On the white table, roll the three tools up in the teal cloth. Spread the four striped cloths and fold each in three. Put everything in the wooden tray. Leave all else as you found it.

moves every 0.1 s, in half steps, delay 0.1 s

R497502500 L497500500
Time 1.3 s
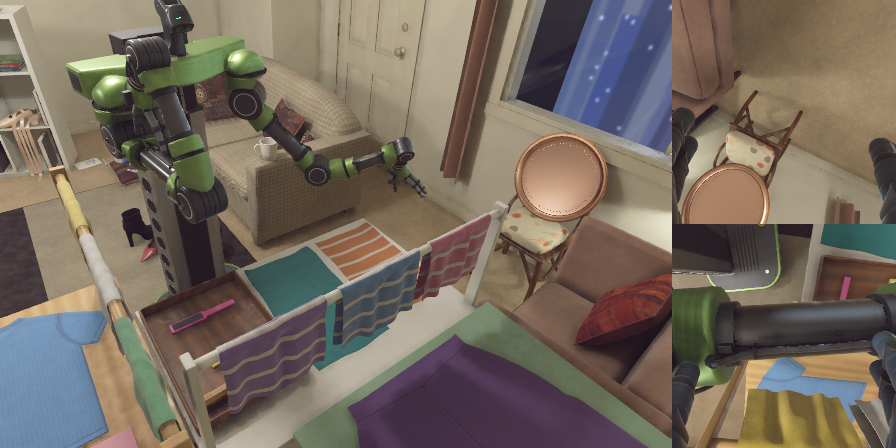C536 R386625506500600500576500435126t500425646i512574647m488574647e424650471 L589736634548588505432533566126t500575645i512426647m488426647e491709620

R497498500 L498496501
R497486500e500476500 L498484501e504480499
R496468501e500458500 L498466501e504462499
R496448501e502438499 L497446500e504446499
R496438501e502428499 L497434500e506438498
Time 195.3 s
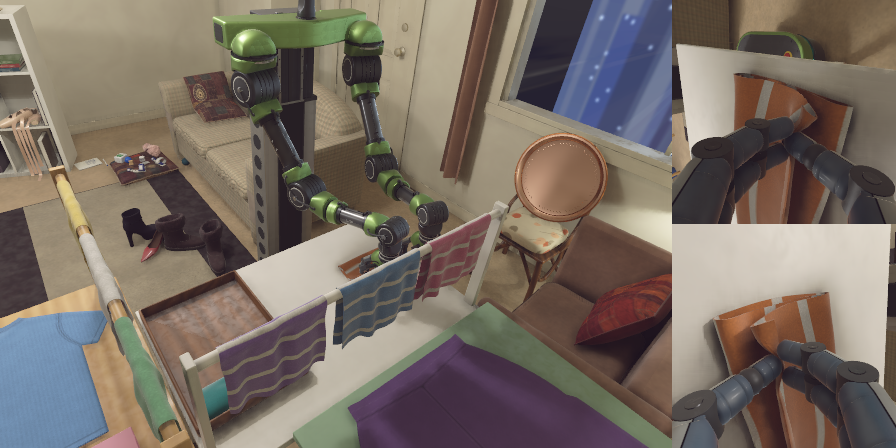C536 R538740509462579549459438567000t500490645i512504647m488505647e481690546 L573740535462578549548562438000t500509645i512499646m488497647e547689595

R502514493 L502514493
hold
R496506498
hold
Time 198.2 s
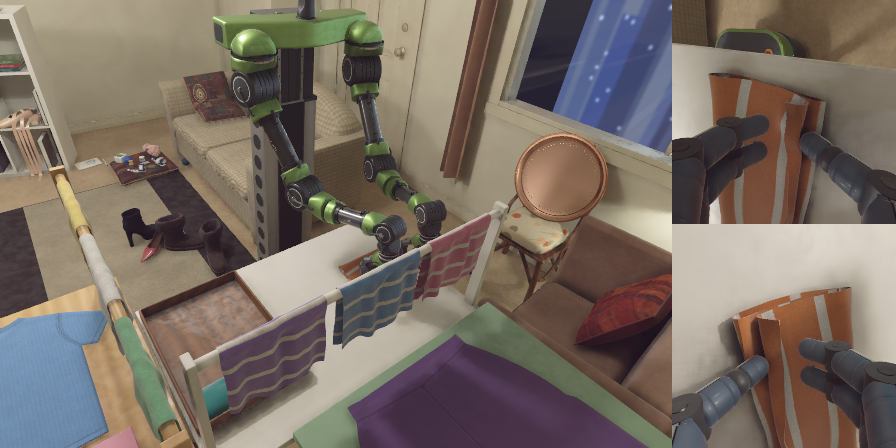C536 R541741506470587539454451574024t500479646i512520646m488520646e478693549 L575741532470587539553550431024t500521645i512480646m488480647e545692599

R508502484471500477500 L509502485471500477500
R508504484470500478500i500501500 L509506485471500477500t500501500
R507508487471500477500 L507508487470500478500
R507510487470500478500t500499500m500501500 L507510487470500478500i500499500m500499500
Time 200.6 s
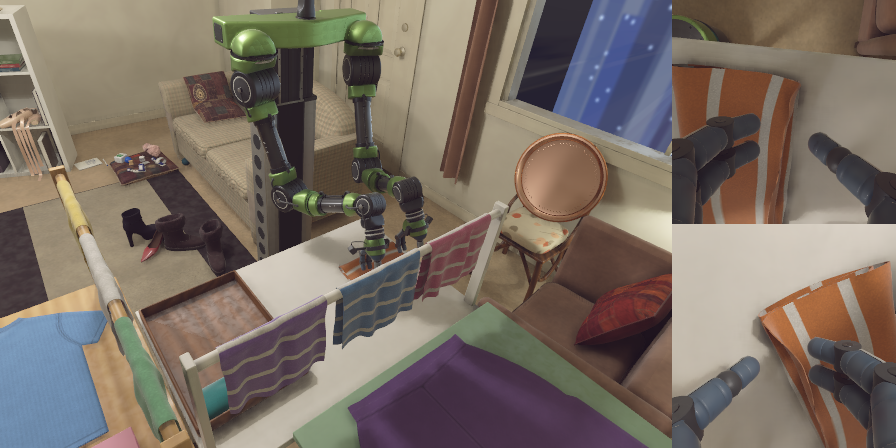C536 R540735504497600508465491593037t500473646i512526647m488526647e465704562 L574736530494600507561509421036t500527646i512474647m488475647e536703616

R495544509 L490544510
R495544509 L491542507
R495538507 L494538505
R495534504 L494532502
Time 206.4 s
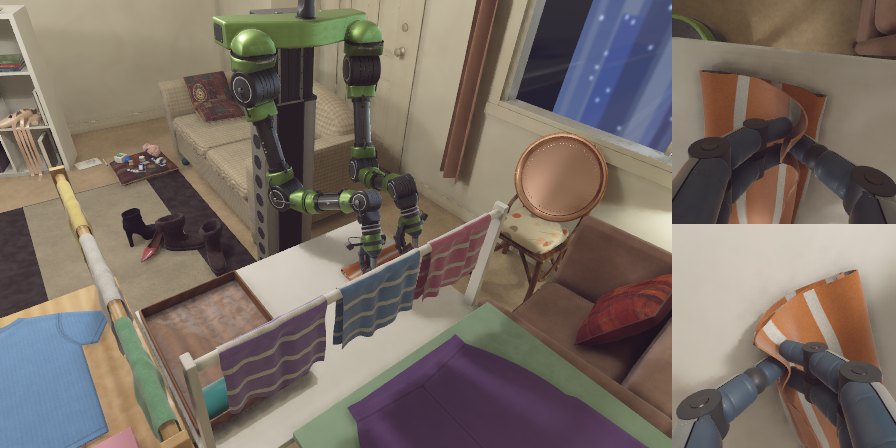C536 R538735507498600505465495593000t500492646i512505647m488505647e462706566 L572735533496600504561506421000t500510645i512498646m488497647e534705620

R502534493503500500500 L504528492
R502536493503500500500 L505530491
R502536493503500500500 L504530492
R502534493503500500500 L505530491499500498500
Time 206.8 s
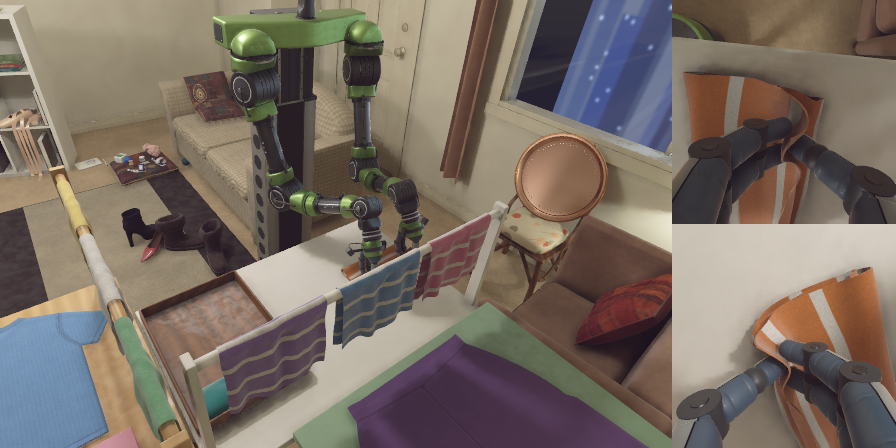C536 R539740506498600507465493593000t500492646i512505647m488505647e462705565 L573739532496600505561506421000t500510645i512498646m488497647e534705620

R502530493503500500500 L504526492
R501524494 L502520493
R499516496
hold
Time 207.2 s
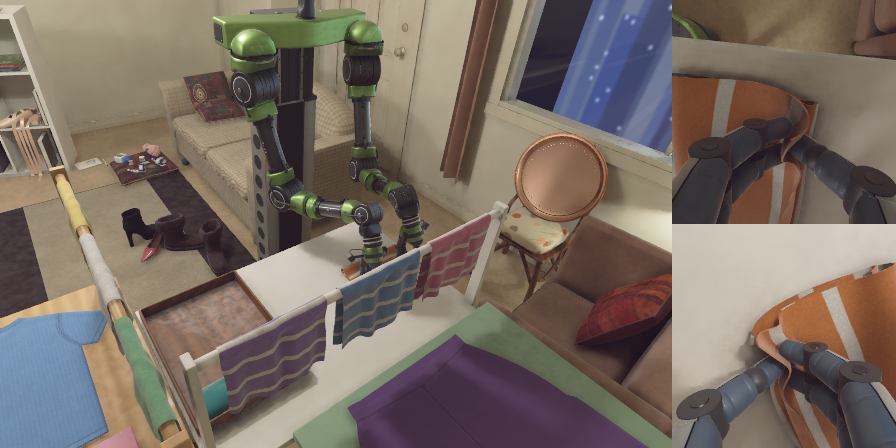C536 R540744505497600508465492593000t500492646i512505647m488505647e463705565 L574743531497600504561505421000t500510645i512498646m488497646e534705620

L499504498
hold
hold
hold
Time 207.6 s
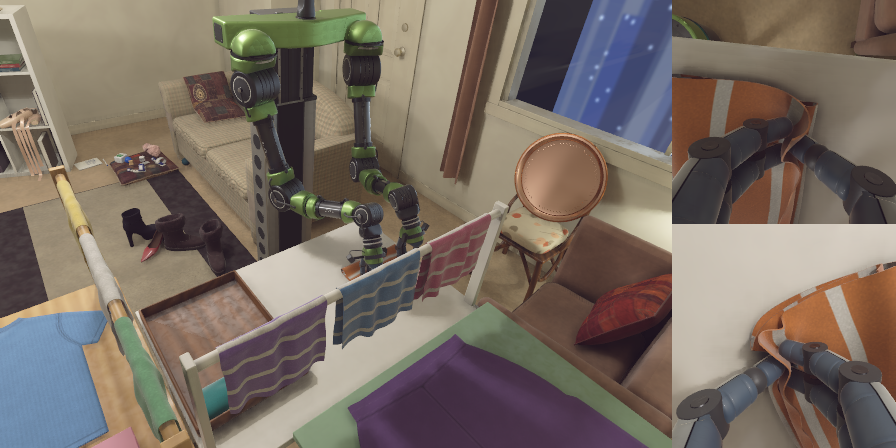C536 R540745505498600508465492593000t500492646i512505647m488505647e463705564 L574743531497600504561505421000t500510645i512498646m488497647e534705620

Lt500488495i500507497m500510496
Lt500494497i500500499m500503498
Lt500503499i500490500m500492499
Lt500509500i500485501m500486500
Lt500511501i500485501m500485501
Lt500507501i500491501m500491501
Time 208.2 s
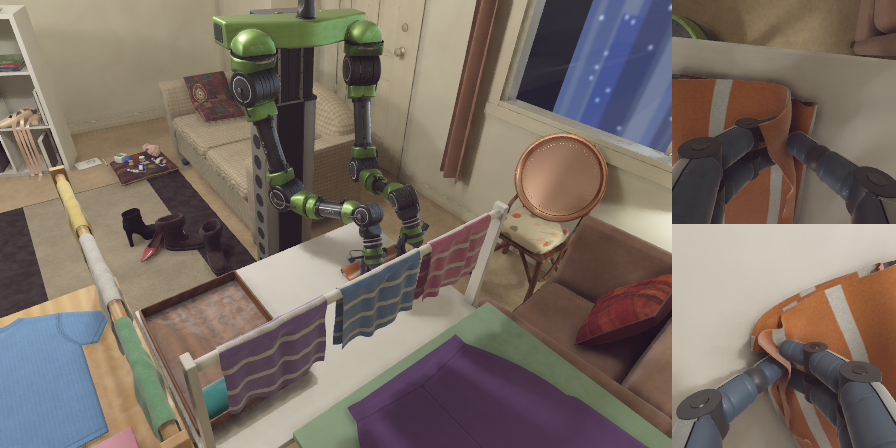C536 R540745505498600508465492593000t500492646i512505647m488505647e463705565 L574743531497600504561505421010t500515645i512487646m488488646e534705620

Li500497500
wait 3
L497500500t500501500i500499500m500499500
L497498500t500503500i500496500m500496500
Lt500503500
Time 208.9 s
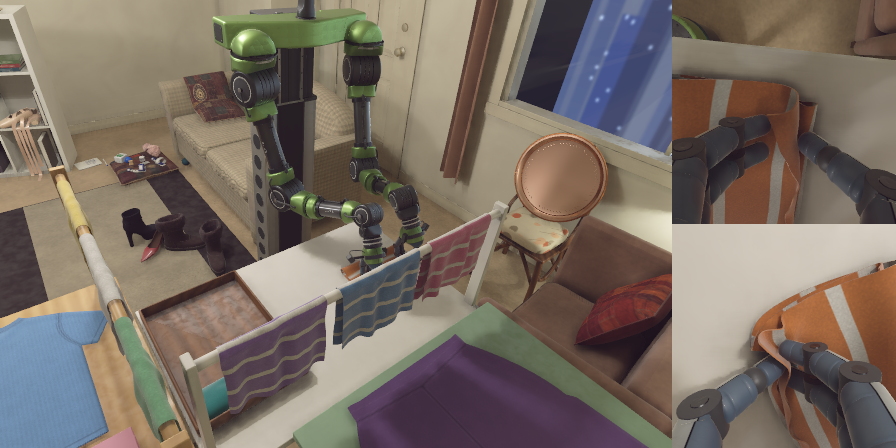C536 R540745505498600508465492593000t500492646i512505647m488505647e463705565 L574743531497600504561505421021t500520645i512482646m488481647e534705620

L499496498t500504500i500496500m500496500
L499496498501500502500t500504500i500496500m500497500
L499494498t500504500i500496500m500496500
Lt500504500i500496500m500496500
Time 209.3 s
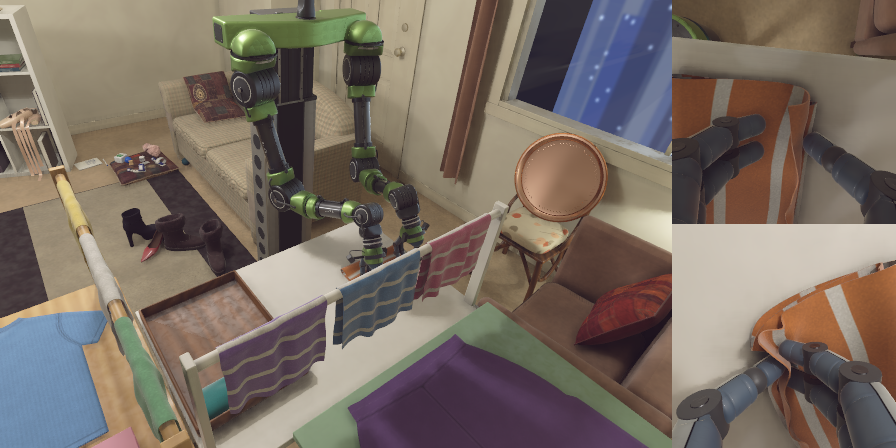C536 R540745505498600508465492593000t500492646i512505647m488505647e463705565 L574742531496600504561505421031t500525645i512477647m488477647e534705619

L496494498503500500500t500504500i500496500m500496500
L498494497t500504500i500496500m500496500
L498494497t500504500i500496500m500496500
L499496498t500504500i500496500m500496500
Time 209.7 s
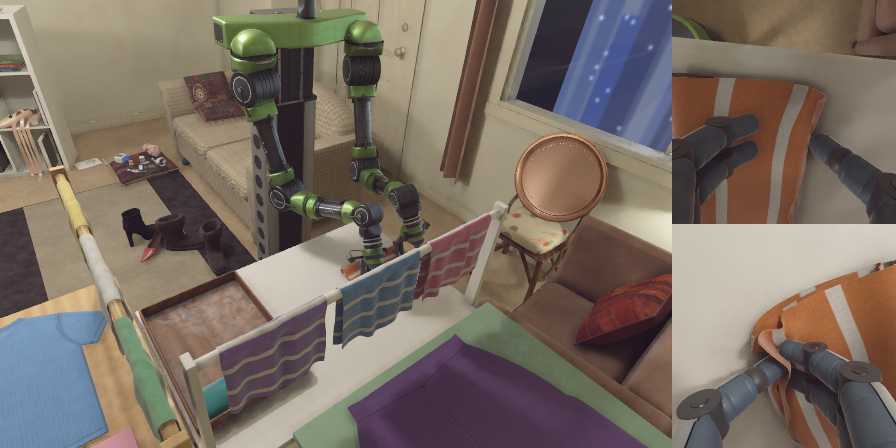C536 R540745505498600508465492593000t500492646i512505647m488505647e463705565 L574741530496600505561507421040t500529645i512472647m488472647e535704618

L497496500t500503500i500496500m500496500
L497496500t500503500
hold
L499498498m500499500
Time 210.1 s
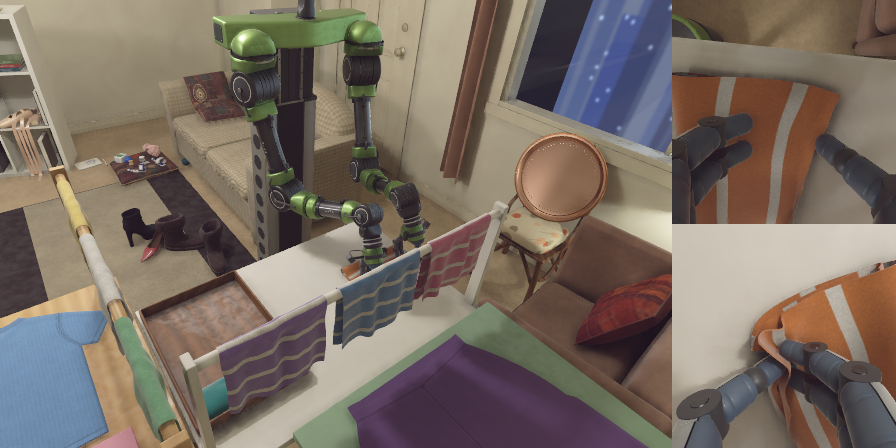C536 R540745505498600508465492593000t500492646i512505647m488505647e463705565 L574740530496600505561507421048t500533645i512468647m488468647e535704618

hold
hold
L497502500
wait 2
L501506494501500502500
L503512490502500503500
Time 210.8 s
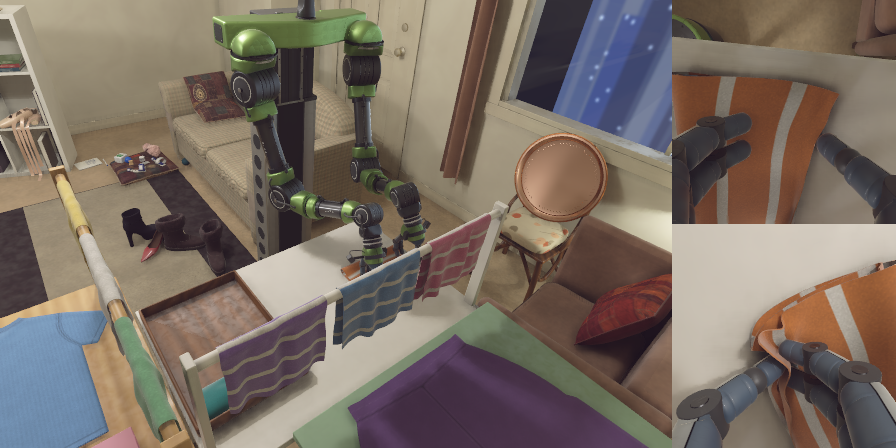C536 R540745505498600508465492593000t500492646i512505647m488505647e463705565 L574740530496600505561507421049t500534645i512468647m488468647e535704618

L506520485505500503500
L506524485505500503500
L503524488
L501522494
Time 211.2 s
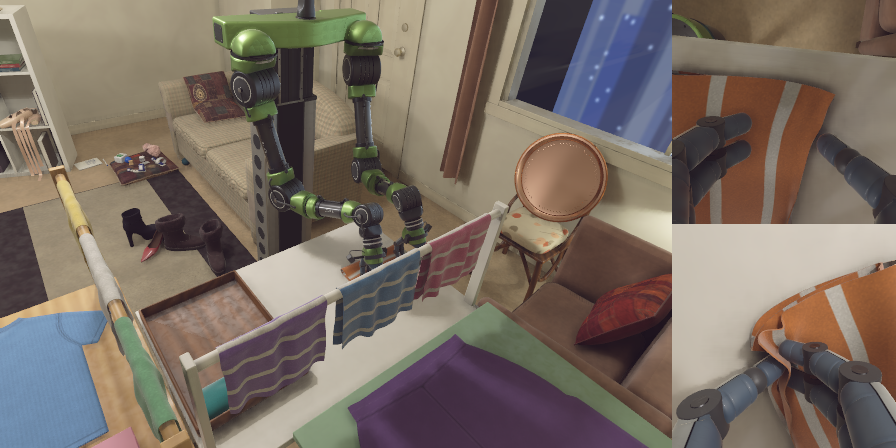C536 R540745505498600508465492593000t500492646i512505647m488505647e463705565 L575743528494599508561510421049t500534645i512468647m488468647e536703615

L499520498
L497516500
L497514500
hold
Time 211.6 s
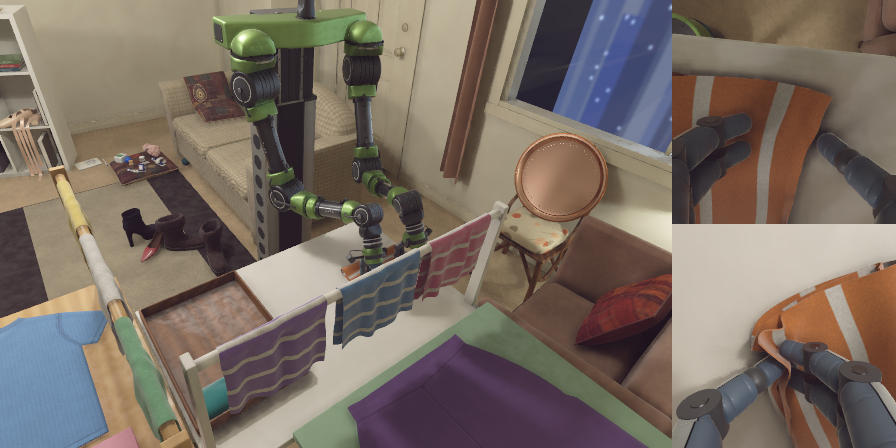C536 R540744505498600508465492593000t500492646i512505647m488505647e463705565 L575745528494599508561510421049t500534645i512468647m488468647e536703615

hold
hold
L496510501504500502500t500499500i500502500m500502499
R497502500 L495508504t500494499i500505499m500506499
